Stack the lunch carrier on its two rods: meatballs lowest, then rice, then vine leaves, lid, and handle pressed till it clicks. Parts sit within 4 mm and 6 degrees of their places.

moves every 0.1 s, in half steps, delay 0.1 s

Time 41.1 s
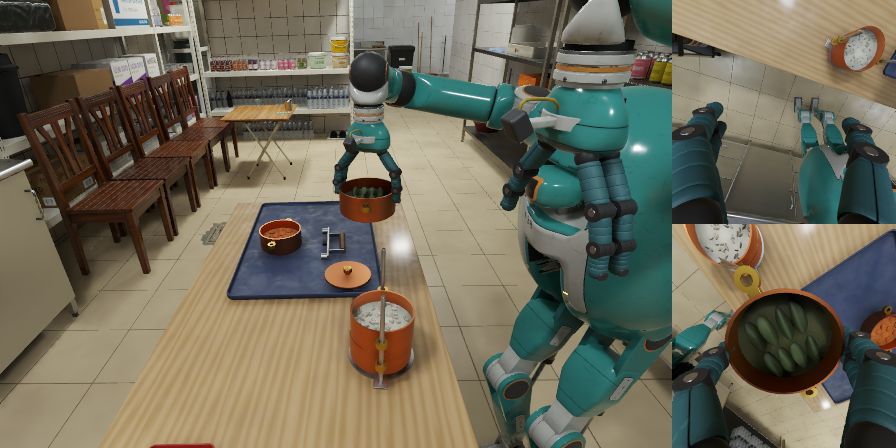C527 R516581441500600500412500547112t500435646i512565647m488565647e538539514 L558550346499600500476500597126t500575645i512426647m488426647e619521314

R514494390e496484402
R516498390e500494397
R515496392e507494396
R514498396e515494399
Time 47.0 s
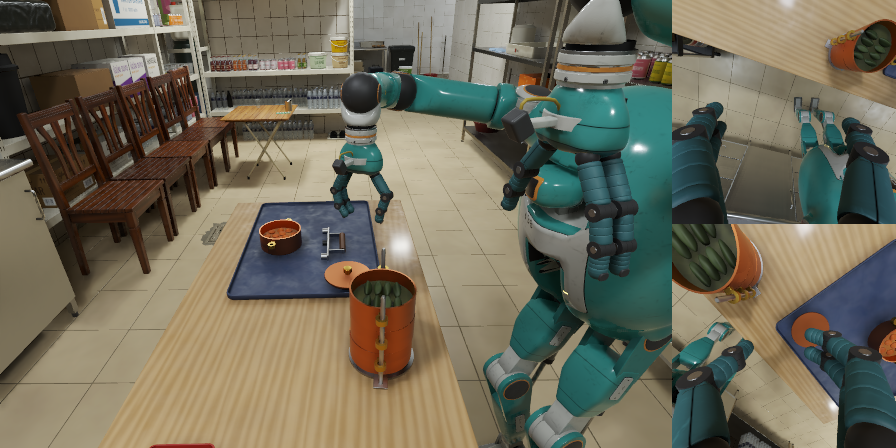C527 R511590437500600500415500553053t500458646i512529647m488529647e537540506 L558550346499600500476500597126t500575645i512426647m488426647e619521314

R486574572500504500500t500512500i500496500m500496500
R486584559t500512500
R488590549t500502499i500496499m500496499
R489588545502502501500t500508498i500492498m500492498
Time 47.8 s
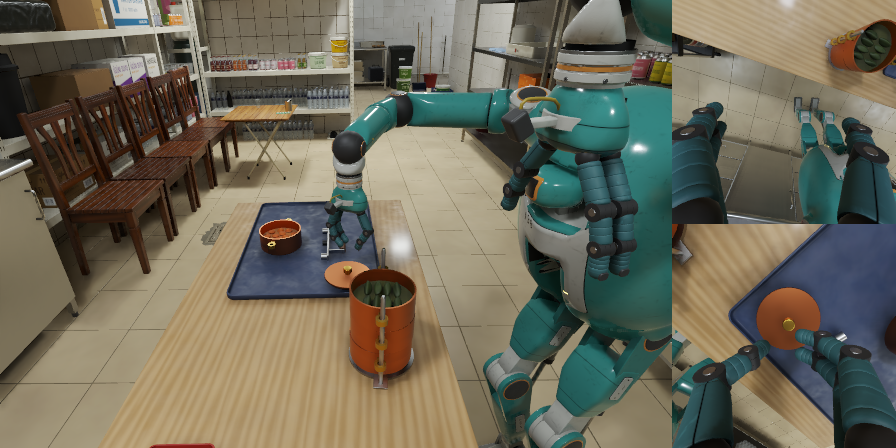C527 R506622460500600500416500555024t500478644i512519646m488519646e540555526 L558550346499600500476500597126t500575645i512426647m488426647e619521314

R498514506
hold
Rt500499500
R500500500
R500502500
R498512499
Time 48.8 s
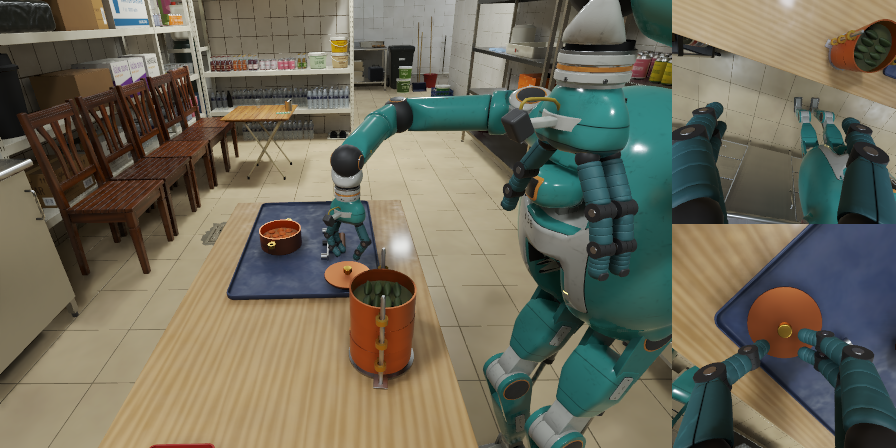C527 R505630460500600500417500555031t500475645i512523646m488523646e541559526 L558550346499600500476500597126t500575645i512426647m488426647e619521314

R500538500
R500528500
R500518500
R500514500
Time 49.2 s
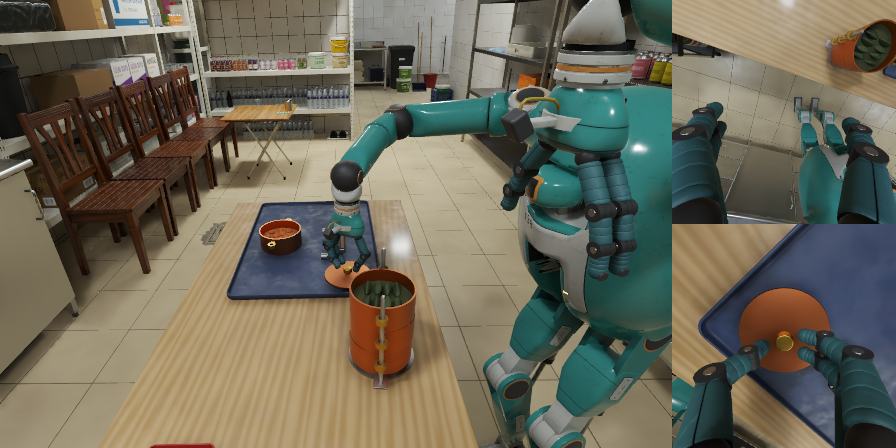C527 R505638460500600500416500555031t500475645i512523646m488523646e541564525 L558550346499600500476500597126t500575645i512426647m488426647e619521314

R500512500
hold
hold
hold
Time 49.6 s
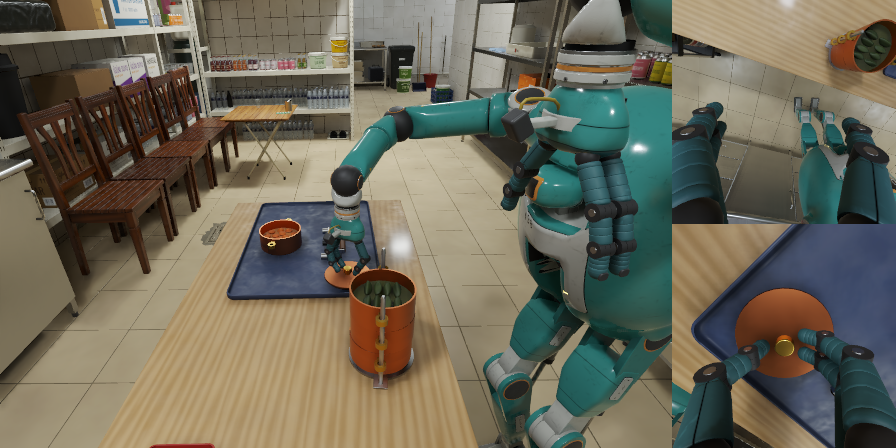C527 R505640460500600500416500555031t500475645i512523646m488523646e541565525 L558550346499600500476500597126t500575645i512426647m488426647e619521314

R500500500t500505500i500496500m500495500
R500502500
Rt500505500i500496500
Rt500505500i500496500m500495500
Rt500505500i500496500m500495500
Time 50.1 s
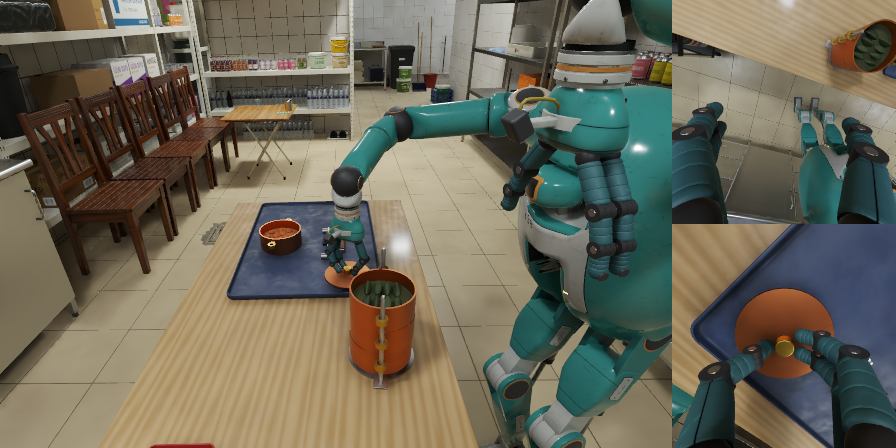C527 R505640460500600500417500555021t500480645i512519646m488518646e541565525 L558550346499600500476500597126t500575645i512426647m488426647e619521314

Rt500505500i500496500m500495500
Rt500499500i500495500m500495500
Rm500500499
Ri500495500
Rt500502500i500500499m500499500
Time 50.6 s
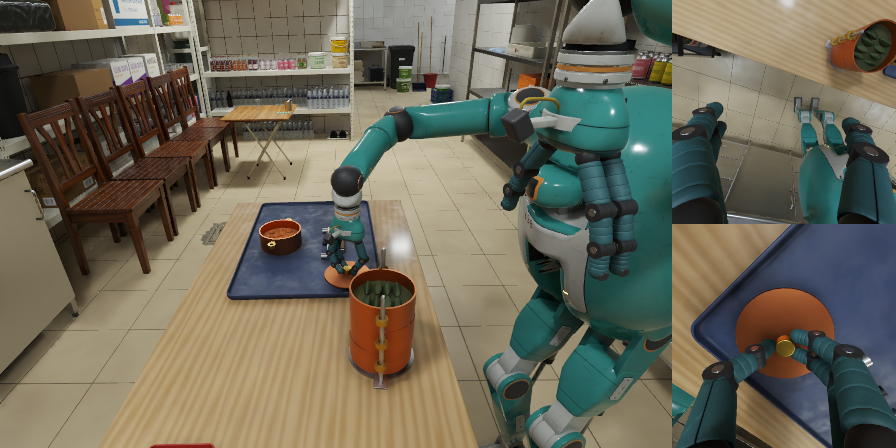C527 R505640460500600500417500555016t500481646i512514647m488515647e541565525 L558550346499600500476500597126t500575645i512426647m488426647e619521314

Rt500508498i500496499m500494499
Rt500511496i500494497m500492498
Rt500509497i500494498
Rt500509496i500493497m500492497
Rt500511496i500492497m500491497
R500498500
R500490500i500492497m500491497
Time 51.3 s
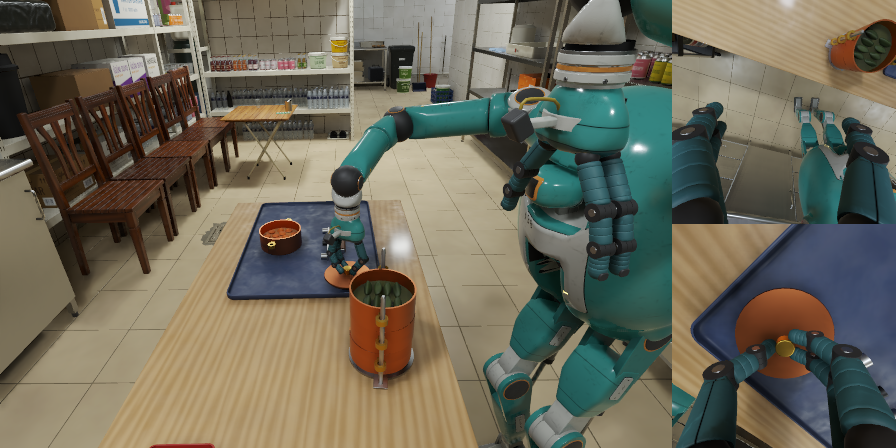C527 R505640460500600500417500555012t500484645i512513646m488513646e541565525 L558550346499600500476500597126t500575645i512426647m488426647e619521314

R500480500t500512495m500490496
R500470500i500491497
R500458500
R500440500t500514494i500490496m500489495e499464504
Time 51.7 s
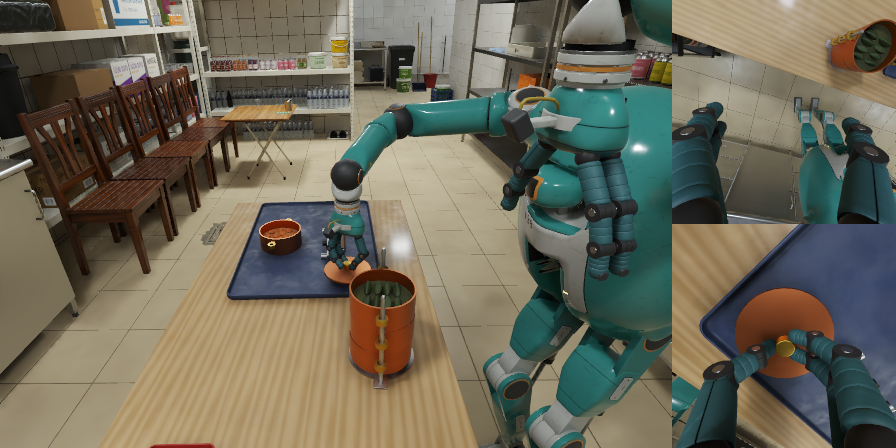C527 R505636460500600500417500555012t500484645i512513646m488513646e541563525 L558550346499600500476500597126t500575645i512426647m488426647e619521314

R501422498t500515493i500489495m500487495e499454504
R503408493
R506400483
R506398472500498500500i500489496
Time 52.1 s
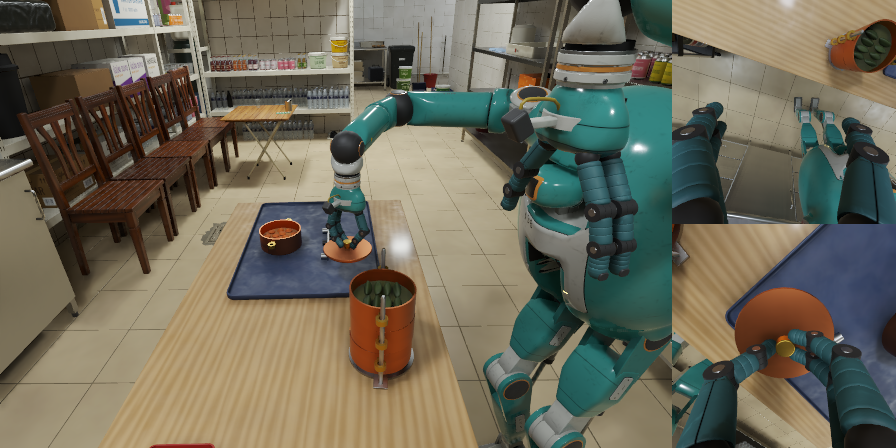C527 R505618459499600500417500555011t500484645i512512646m488513646e540554526 L558550346499600500476500597126t500575645i512426647m488426647e619521314

R510402463
R511404453501498498500
R512408447501496498500
R515422433500494500500
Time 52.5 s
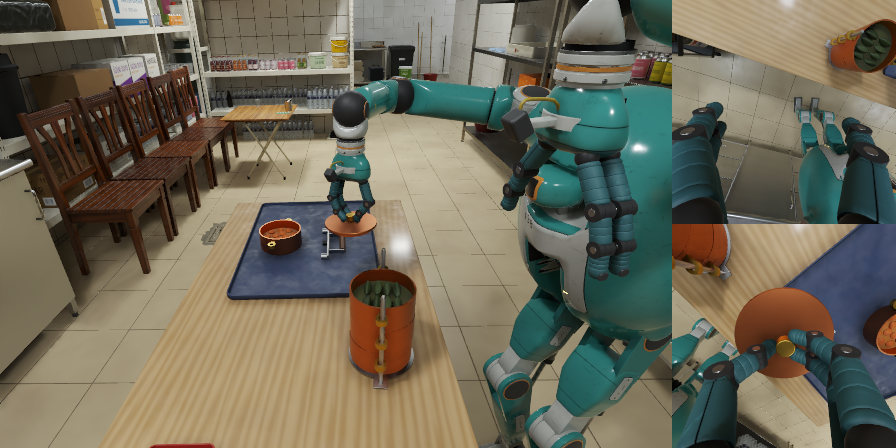C527 R507597451500600500416500554011t500485645i512513646m488513646e539545520 L558550346499600500476500597126t500575645i512426647m488426647e619521314

R519438422500494500500
R522460408498494499500
R521480399498494499500
R522494397500494500500
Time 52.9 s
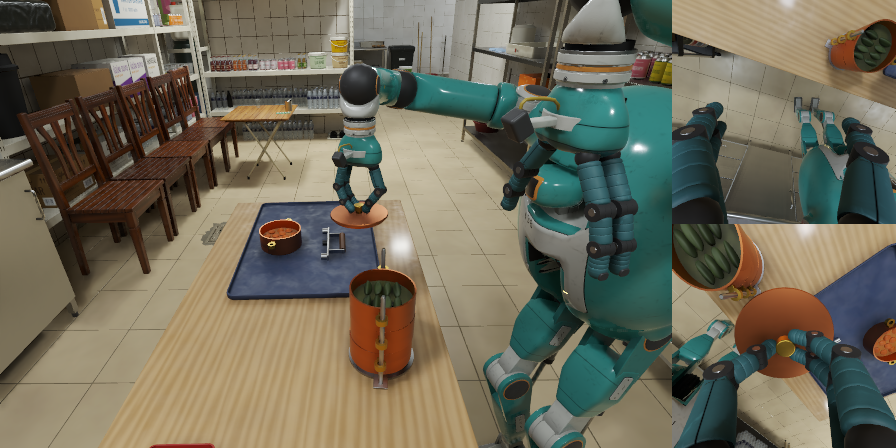C527 R512585433500600499413501550011t500485645i512513646m488513646e537539505 L558550346499600500476500597126t500575645i512426647m488426647e619521314

R522498397499494502500
R524500398499494502500
R522500402500494500500
R519500415500494500500
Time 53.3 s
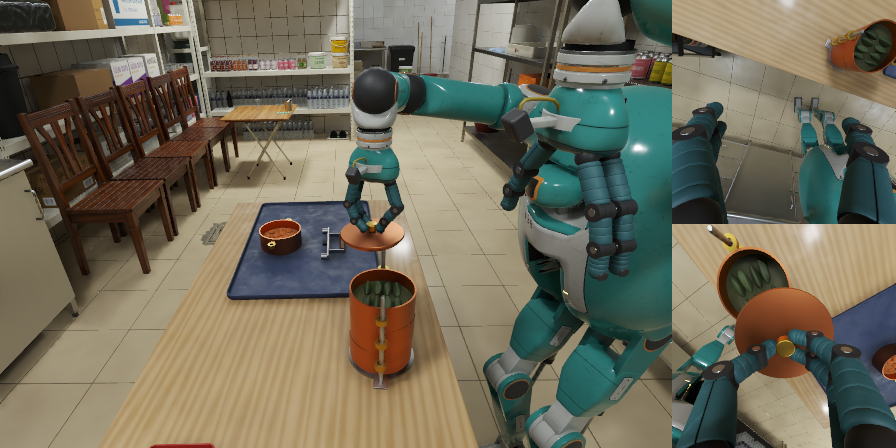C527 R517585410500600500411500546011t500485645i512513646m488513646e538538484 L558550346499600500476500597126t500575645i512426647m488426647e619521314

R516500429499494502500
R510500450
R506498468497498501500
R504498484
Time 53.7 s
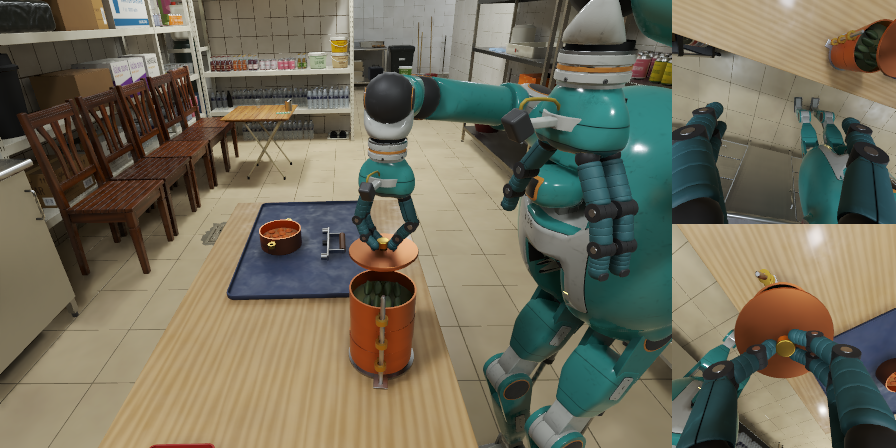C527 R520585397500600500410500543011t500485645i512513646m488513646e542537469 L558550346499600500476500597126t500575645i512426647m488426647e619521314

R502500494
hold
hold
hold
R500514500501500503500
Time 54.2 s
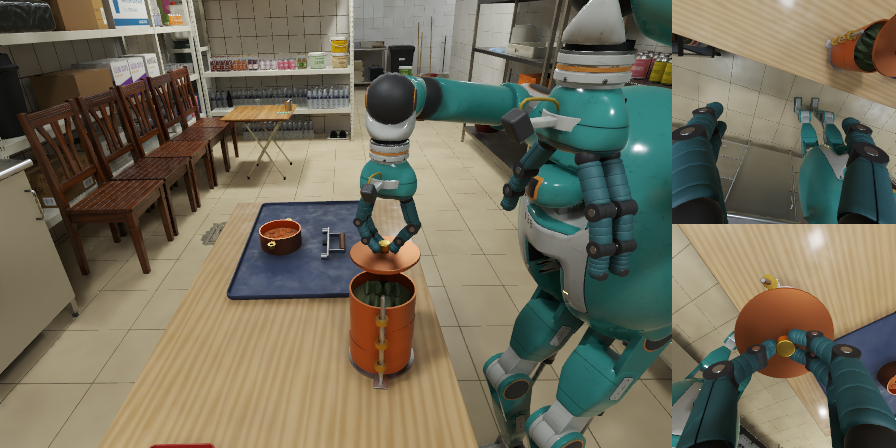C527 R521585395500600499409500542011t500485645i512513646m488513646e543537467 L558550346499600500476500597126t500575645i512426647m488426647e619521314

R500530500503500503500
R500546500
R499554502501500503500
R497552501
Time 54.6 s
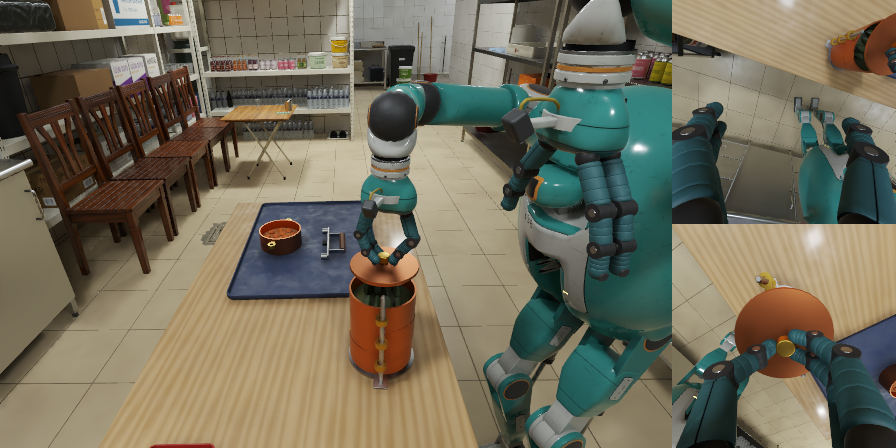C527 R521593395498600500409498542011t500485645i512513646m488513646e542540467 L558550346499600500476500597126t500575645i512426647m488426647e619521314

R500540500
R500528500
R500520500t500514494m500486494
R500514500
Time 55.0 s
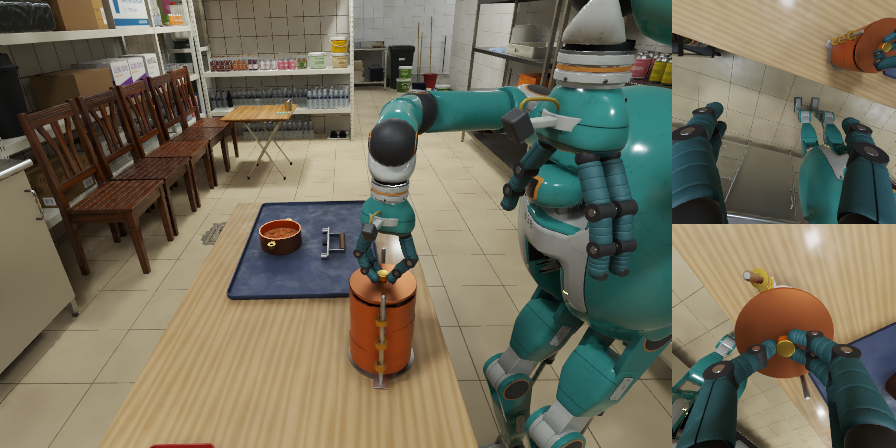C527 R520601395497600500409497542011t500485645i512513646m488513646e541545468 L558550346499600500476500597126t500575645i512426647m488426647e619521314

R500512500
hold
R500502500
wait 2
Rt500507497i500495498m500493497
R500500500t500499500i500499500m500499500
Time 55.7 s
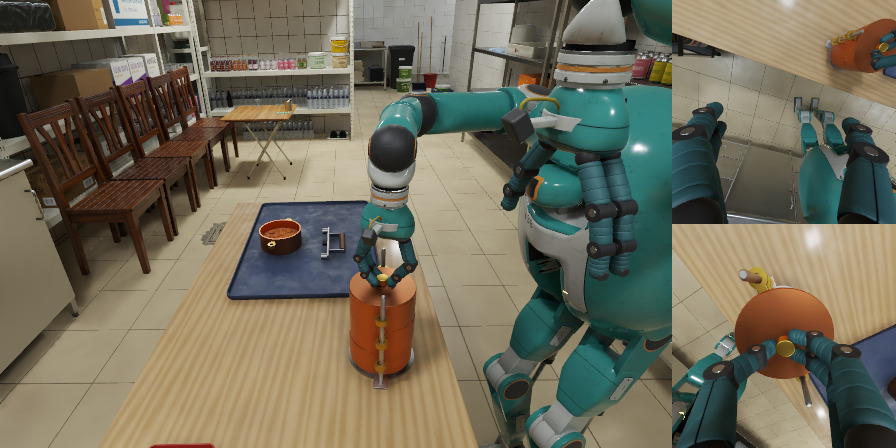C527 R520603395497600500409497542012t500483645i512513646m488513646e541546468 L558550346499600500476500597126t500575645i512426647m488426647e619521314

Rt500499500i500502500m500502500
R500498500t500498500i500503500m500503500
R502484501t500497500i500504500m500504500
R502464501t500494500i500507500m500507500
R501440503t500495500i500507500
R498430512500498500500t500497500i500505500
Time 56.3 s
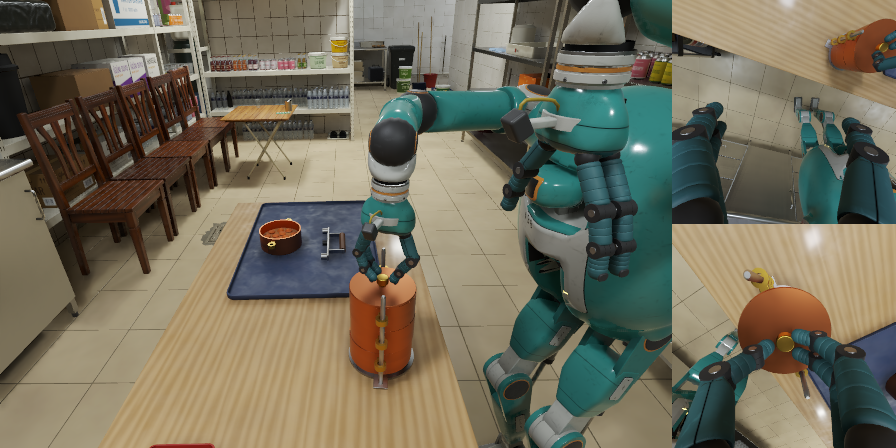C527 R521599395498600500409498542020t500480645i512517646m488517646e541544468 L558550346499600500476500597126t500575645i512426647m488426647e619521314

R494442534501496498500
R493462559501492498500
R487486585500490500500
R484500603500488500500
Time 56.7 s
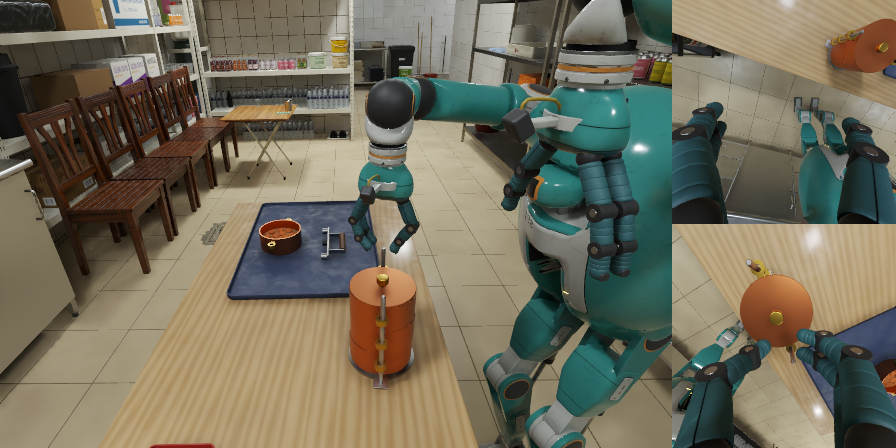C527 R519587403498600500408498539028t500477645i512522646m488521646e540538474 L558550346499600500476500597126t500575645i512426647m488426647e619521314

R483506611501488498500
R483506611501486498500
R482510609501486498500
R482516609501488498500
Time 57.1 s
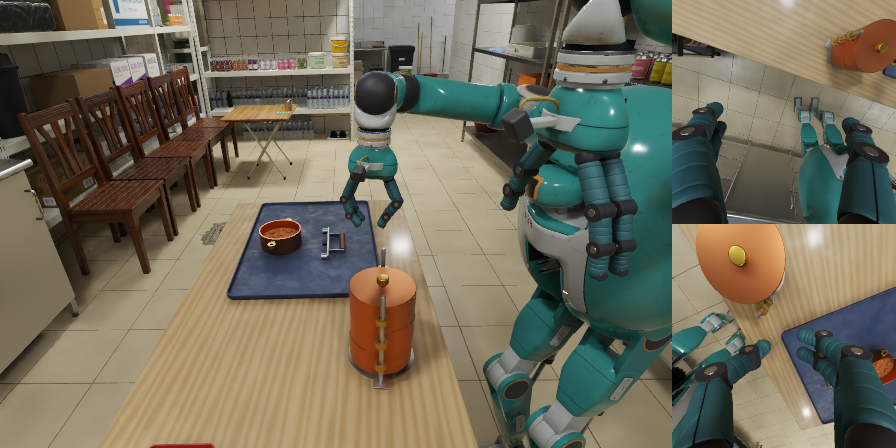C527 R515588426498600500405498530028t500477645i512522646m488521646e536539498 L558550346499600500476500597126t500575645i512426647m488426647e619521314

R482524609501488498500e514508597
R483532607501486498500e518508593
R484540603501488498500
R485548601501488498500
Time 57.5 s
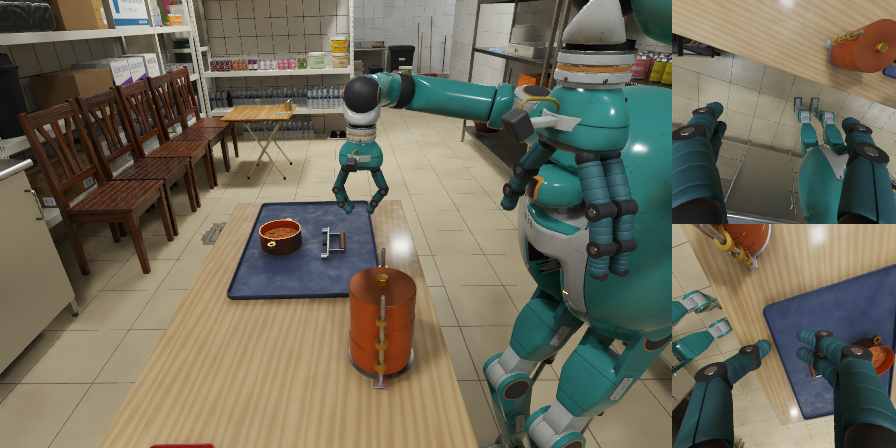C527 R511592449498600499402498521028t500477645i512522646m488521646e539541520 L558550346499600500476500597126t500575645i512426647m488426647e619521314

R484548599500488500500
R486550599503488499500
R486550599503488499500
R484550599500488500500
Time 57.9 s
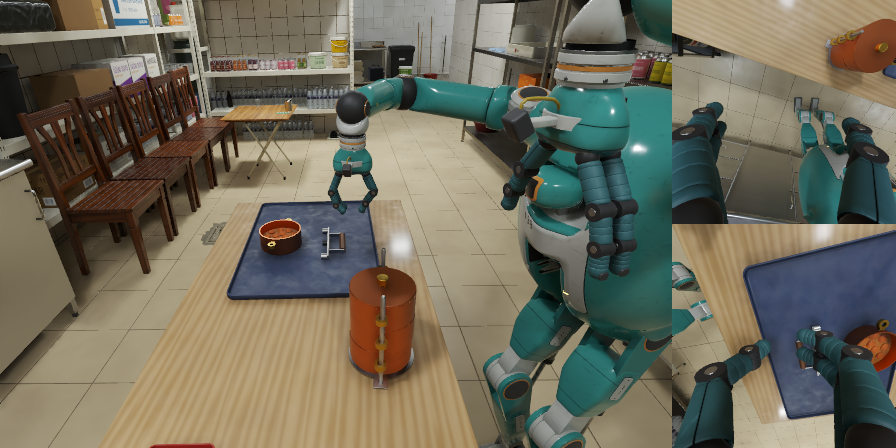C527 R508603471499600500401499512028t500477645i512522646m488521646e546546537 L558550346499600500476500597126t500575645i512426647m488426647e619521314

R484554599500488500500
R484556592500490500500
R487556574500492500500
R492554555500494500500
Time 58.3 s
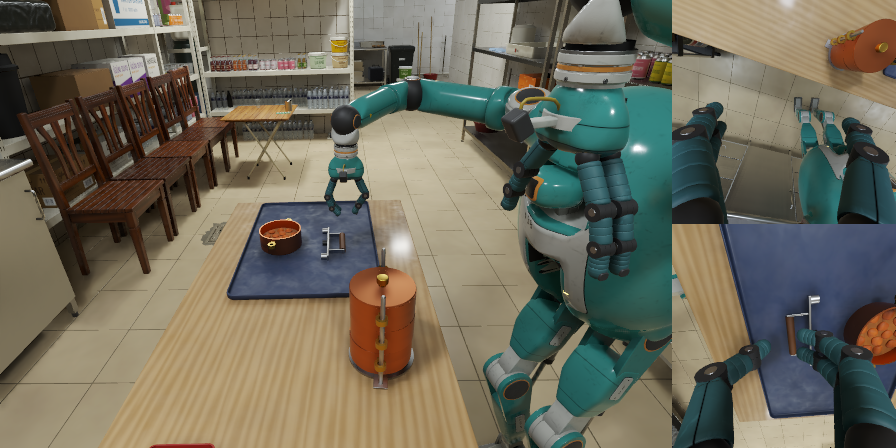C527 R504615492500600500400500503028t500477645i512522646m488521646e554549549 L558550346499600500476500597126t500575645i512426647m488426647e619521314

R495544535502496501500
R495532519502498501500
R497518507
hold
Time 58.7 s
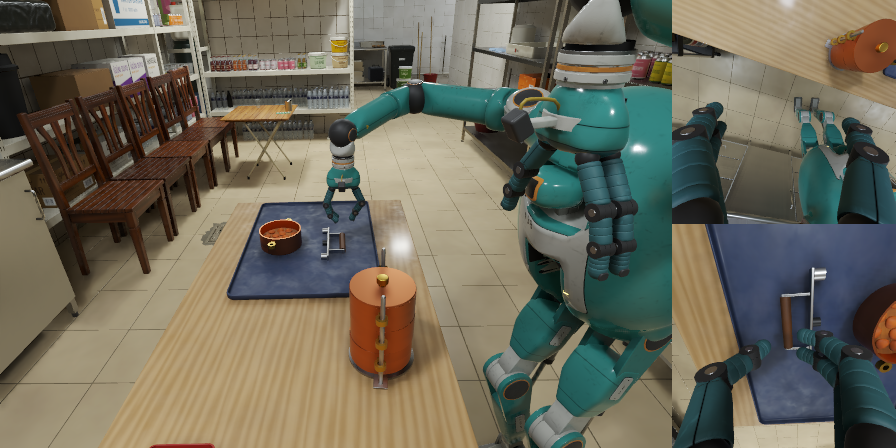C527 R503624501500600500400500499028t500477645i512522646m488521646e556552552 L558550346499600500476500597126t500575645i512426647m488426647e619521314

hold
hold
R498514499500498500500
R496532499
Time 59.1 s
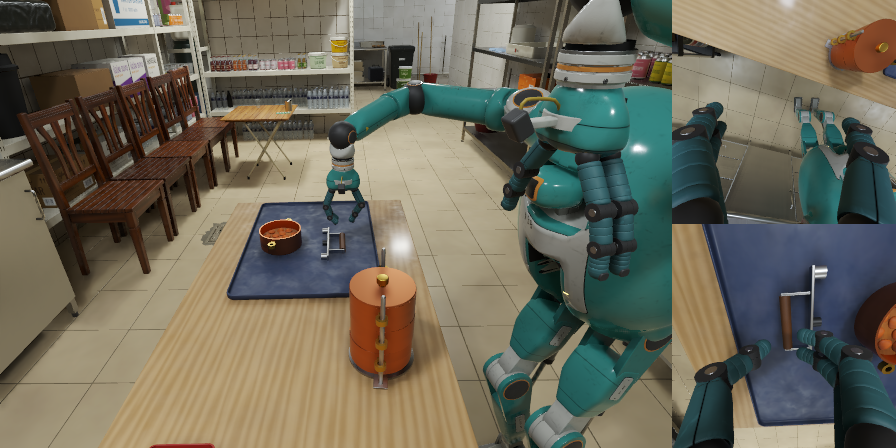C527 R503625501500600500400500499028t500477645i512522646m488521646e556552552 L558550346499600500476500597126t500575645i512426647m488426647e619521314

R496546499500498500500e493514491
R494552500500498500500
R496552500
R500552500
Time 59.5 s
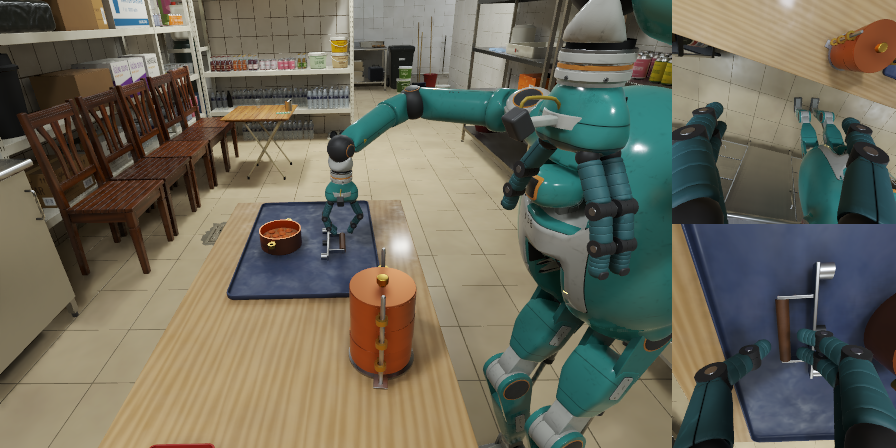C527 R502636501500600500400500498028t500477645i512522646m488522646e555555551 L558550346499600500476500597126t500575645i512426647m488426647e619521314

R500536500
R500524500
R500518500
R500514500
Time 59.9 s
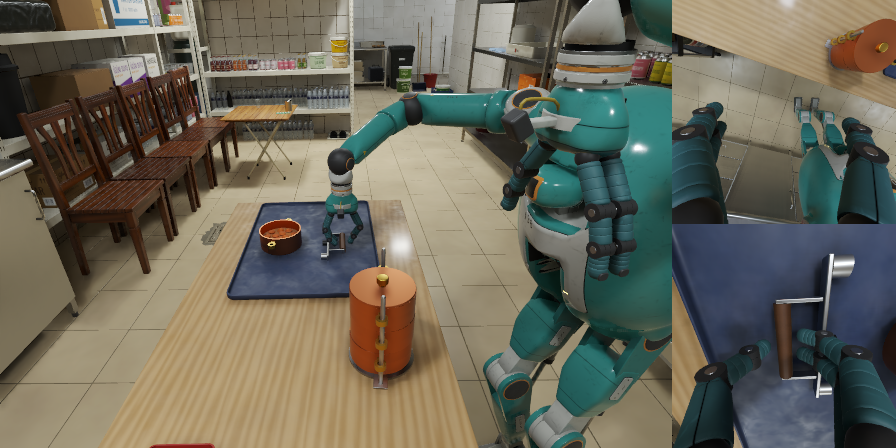C527 R502643501500600500400500498028t500477645i512522646m488522646e554560549 L558550346499600500476500597126t500575645i512426647m488426647e619521314

R500510500
Ri500501501m500501501
hold
Rm500502501
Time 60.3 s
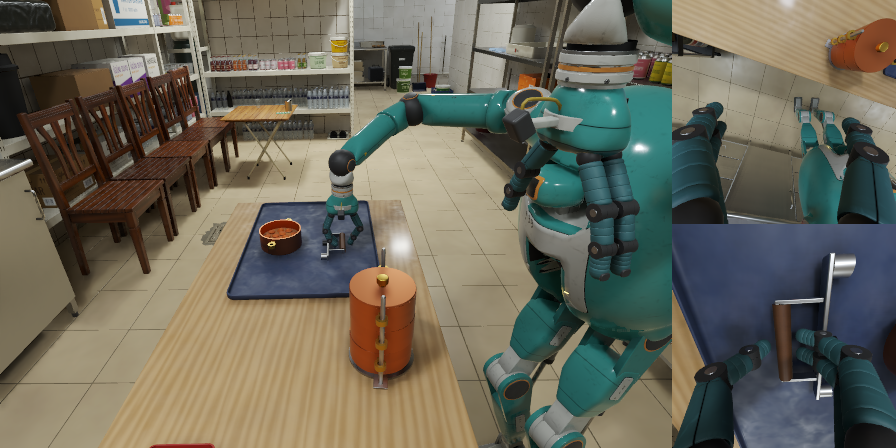C527 R502643501499600500400499498027t500477645i512521646m488521646e554560549 L558550346499600500476500597126t500575645i512426647m488426647e619521314

Rt500504500i500497500m500497500
Ri500496500m500496500
R502510501t500504500i500496500m500496500
Rt500504500i500496500m500496500
Rt500504500i500496500m500496500
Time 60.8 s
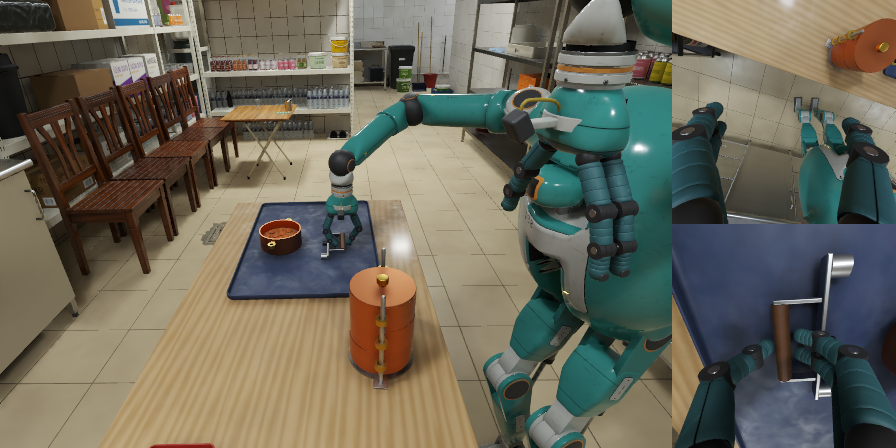C527 R501643500498600500400498498021t500480645i512518646m488518646e554560550 L558550346499600500476500597126t500575645i512426647m488426647e619521314

Rt500504500i500496500m500496500
Rt500501501i500501500m500501500
Rt500510496i500492497m500492497
Rt500521490i500484493m500483493
